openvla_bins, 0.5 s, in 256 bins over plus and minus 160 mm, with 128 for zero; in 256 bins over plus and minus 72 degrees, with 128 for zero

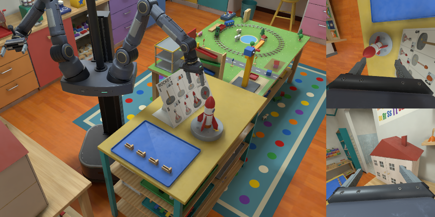R -863 -319 1747, 13 70 -70, -99 15 -3, 110. L 186 -147 1708, 24 83 50, -69 -22 69, 84. Base. Camera 1328, 0 -76 -65

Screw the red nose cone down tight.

128 128 128 128 128 128 255 123 124 129 127 125 123 194 128 128 128
